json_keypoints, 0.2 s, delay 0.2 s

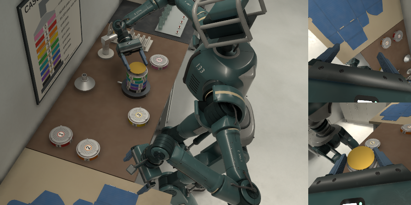R 358 -190 912, -47 80 -38, 86 50 0, 78. L 335 447 1014, 36 -8 -93, 45 -86 25, 110. Base. Camera 344 1127 2141, -4 -67 -74, -100 -3 9
{"right": {"points": [414.6, -285.8, 957.4, 316.1, -214.7, 911.9, 400.9, -165.1, 911.8]}, "left": {"points": [291.0, 456.5, 1125.0, 363.9, 391.3, 1029.8, 305.5, 502.8, 997.5]}, "base": [0.0, 0.0, 0.000]}

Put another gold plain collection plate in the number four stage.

{"right": {"points": [414.7, -285.5, 950.9, 318.8, -213.0, 905.3, 398.5, -166.5, 905.1]}, "left": {"points": [290.8, 456.3, 1124.8, 363.7, 391.1, 1029.7, 305.3, 502.7, 997.3]}}
